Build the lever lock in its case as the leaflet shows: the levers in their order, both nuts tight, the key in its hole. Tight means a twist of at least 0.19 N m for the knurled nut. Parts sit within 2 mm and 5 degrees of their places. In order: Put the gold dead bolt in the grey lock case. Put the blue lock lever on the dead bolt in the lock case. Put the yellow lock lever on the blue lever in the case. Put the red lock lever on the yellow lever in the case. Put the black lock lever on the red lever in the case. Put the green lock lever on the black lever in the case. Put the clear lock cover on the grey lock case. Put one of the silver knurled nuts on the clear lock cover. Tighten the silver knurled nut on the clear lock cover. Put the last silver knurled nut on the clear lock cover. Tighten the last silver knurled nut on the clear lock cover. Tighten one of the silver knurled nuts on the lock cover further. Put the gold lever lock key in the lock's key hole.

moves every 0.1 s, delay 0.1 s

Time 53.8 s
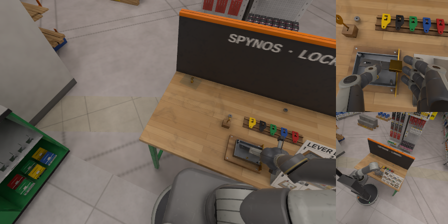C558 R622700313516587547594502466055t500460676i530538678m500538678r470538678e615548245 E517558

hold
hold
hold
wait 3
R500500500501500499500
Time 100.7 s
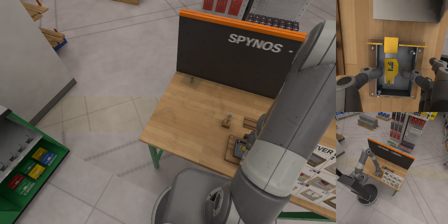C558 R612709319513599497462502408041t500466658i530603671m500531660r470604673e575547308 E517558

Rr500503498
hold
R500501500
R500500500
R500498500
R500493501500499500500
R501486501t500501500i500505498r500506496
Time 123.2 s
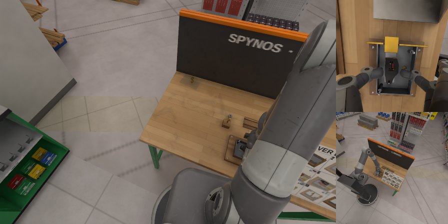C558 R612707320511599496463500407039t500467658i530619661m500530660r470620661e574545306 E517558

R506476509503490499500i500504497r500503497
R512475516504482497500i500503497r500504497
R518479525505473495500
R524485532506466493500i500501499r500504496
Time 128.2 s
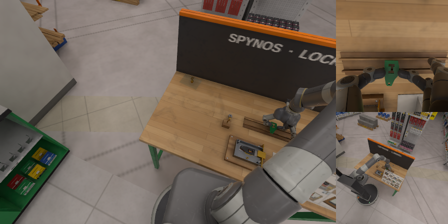C558 R654705353507600504587496451028t500473658i530600673m500524660r470604672e607560298 E517558

R454477479512531496500
R451480477513533497500r500497501
R454485473511534499500
R458492471508535503500
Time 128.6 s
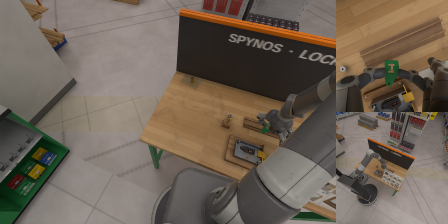C558 R634695344518597517555504416027t500473658i530600673m500523660r470601673e586542295 E517558

R464501469503537506500
R470509466498539508500
R474515467494538508500
R478518469493534506500e484509523
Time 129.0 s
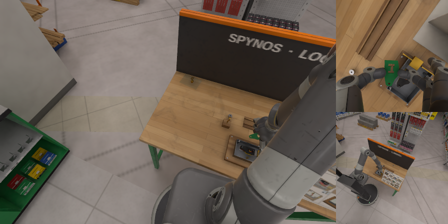C558 R619696330517598510499510400027t500473658i530600673m500523660r470600673e574539299 E517558

R483518476494526504500
R489517482495518503500
R494513490496511502500
R497509496
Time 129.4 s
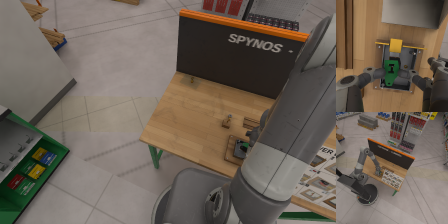C558 R612704320513599496463501407027t500473658i530600673m500523660r470600673e572544306 E517558

R499505499
hold
hold
hold
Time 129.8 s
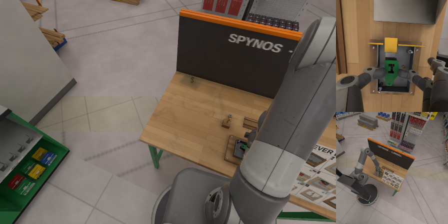C558 R612706319512599495462500408027t500473658i530600673m500523660r470600673e572545308 E517558

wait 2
R500500501
R500501501
R500503500
R500504500
R500505500
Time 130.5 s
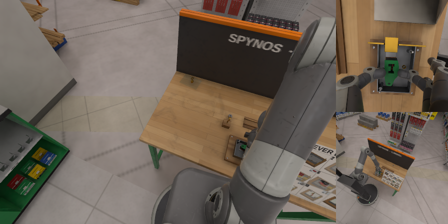C558 R612707320512599495462500408027t500473658i530600673m500523660r470600673e573546308 E517558

R500505500
R500503500
R501501500
hold
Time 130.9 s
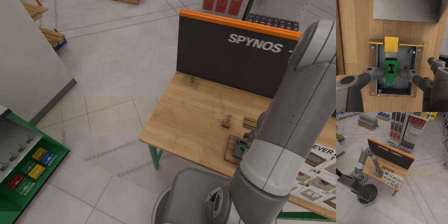C558 R612709320512599495462500408027t500473658i530600673m500523660r470600673e574547309 E517558

R500500500
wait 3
Rt500501499m500497499
R500500500t500499500m500499500
Rt500498500m500502500
Rt500497500m500504500
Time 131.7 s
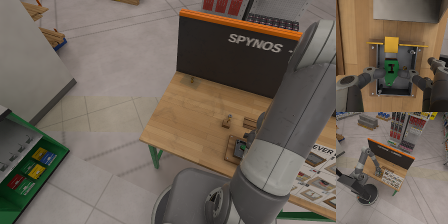C558 R612709320512599495462500408028t500473658i530600673m500523660r470600673e574547309 E517558

Rt500495500i500505498m500506500r500504498
Rt500497500i500513493r500513492
Ri500515491r500518488
Ri500515489r500517488
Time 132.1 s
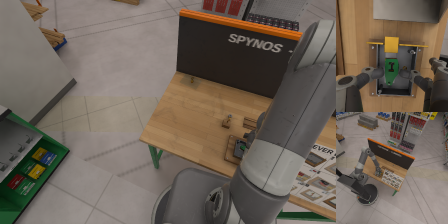C558 R612709320512599495462500408037t500469658i530608669m500529660r470608669e574547309 E517558

Ri500512491r500512491
Ri500509493
Rr500504497
Ri500502498
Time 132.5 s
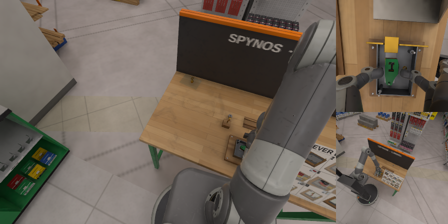C558 R612709320512599495462500408038t500468658i530624658m500529660r470624657e574547309 E517558

hold
Ri500501499
hold
R500498500
R500495500
R500487500
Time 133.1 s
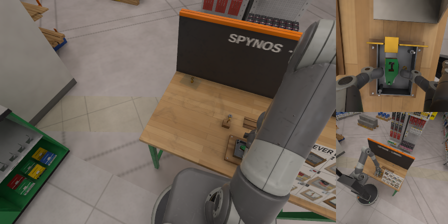C558 R612708320512599495462500408038t500468658i530625657m500529660r470625657e573546309 E517558

R500476500
R499473499
R500478499
R500487500
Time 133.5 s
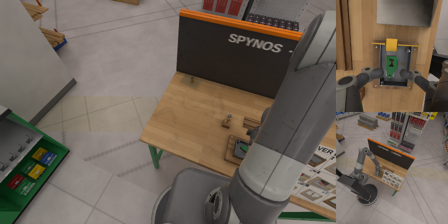C558 R612698320512599495462500408038t500468658i530625657m500529660r470625657e567539303 E517558

hold
hold
hold
hold
Rt500498502m500503502
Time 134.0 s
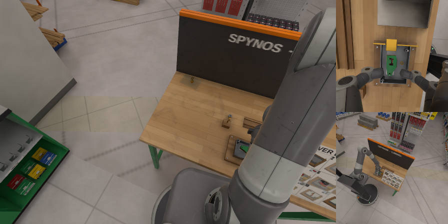C558 R612696320512599495462500408038t500468658i530625657m500529660r470625657e566539302 E517558

Rt500486512m500515512
Rt500466520m500537519
Rt500448516m500546516
Rt500455506m500539506
Rt500472499m500526499
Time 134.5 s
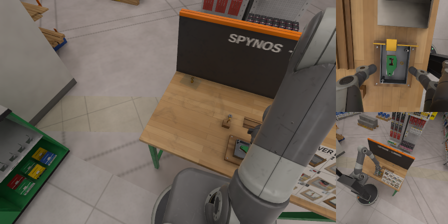C558 R612696320512599495462500408121t500428679i530625657m500572680r470625657e566539302 E517558

Rt500487497
hold
hold
R498498504501499500500t500507500m500492500
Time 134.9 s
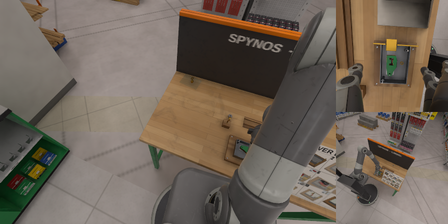C558 R612696320512599495462500408152t500408676i530625657m500591678r470625657e566539302 E517558

R495495511502496500500t500511500m500488500
R490491520504493500500t500510499m500490499
R485488529507489500500t500509499m500490499
R480485539509486500500t500507499m500489499
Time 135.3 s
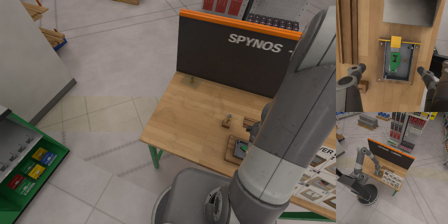C558 R609694326512599501469504405136t500419676i530625657m500578678r470625657e564536298 E517558

R477482545510484499500t500507500m500488500
R475482549510483498500t500507500m500488500
R474482549510482498500t500507500m500487500
R475484549509483497500t500507499m500488500
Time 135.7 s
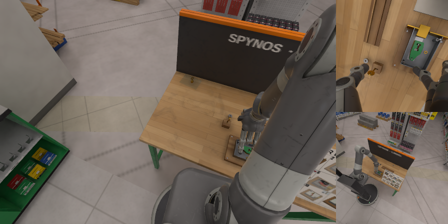C558 R598686347512598518494519402113t500428676i530625657m500563678r470625657e561533294 E517558

R476488550508483497500t500508499m500488500
R474493552506482497500t500508499m500488500
R474496552504483497500t500509500m500488500
R474497552502483497500t500510500m500488500e497511519
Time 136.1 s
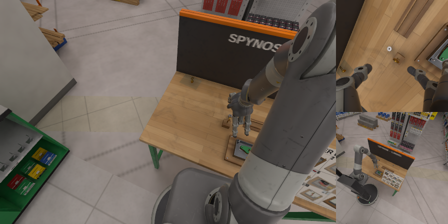C558 R587681370511595530521527406089t500436675i530625657m500548678r470625657e558535298 E517558

R473498553502483497500t500510500m500488500
R475499553502483496500t500510500m500488500
R474500553502483496500t500510500m500488500
R474501552502483496500t500512500m500495500
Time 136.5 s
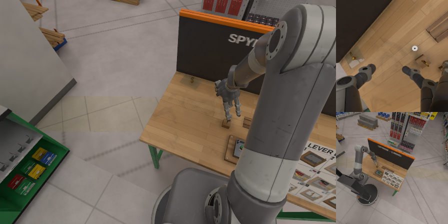C558 R576681393508594534547527416064t500447676i530625657m500534678r470625657e555542309 E517558

R475503552502483495500t500512500m500495500
R475507551501484494500t500512500m500496500
R474512550500485492500t500512500m500497500
R474516550499485491500t500512500
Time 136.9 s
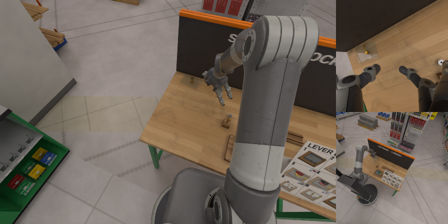C558 R564683416506593536568522430044t500460676i530625657m500527678r470625657e549553321 E517558

R474519550498486491500t500503500i500499501m500494499r500499501e481542532
R475521550497486490500t500511497i500494505m500480493r500496504e482548531
R476522548497486490500t500502500i500500501m500498500r500500499
R478522542498488491500t500511498i500497503m500491497r500498501
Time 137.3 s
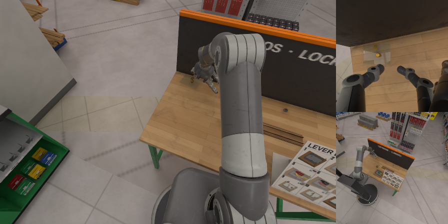C558 R553692438512594533584508447022t500470675i530622659m500516675r470623659e541574335 E517558

R483522535498490493500t500500501i500503497m500511503r500504497
R488520524499493495500m500509502r500505496
R494517514500496497500m500510503r500505496
R497511506i500503497r500503497
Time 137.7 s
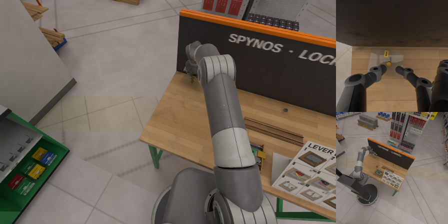C558 R546701451516593532591498459028t500473675i530620661m500524677r470623659e537593341 E517558

R500506502501499500500i500503497r500501499
R501503501i500503497r500502498
hold
Ri500506495
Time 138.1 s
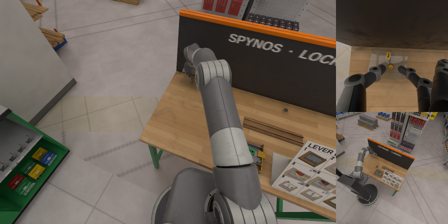C558 R546703453516593532592498460031t500472675i530618663m500526678r470623659e537595342 E517558

hold
Ri500505496
Ri500503497
hold
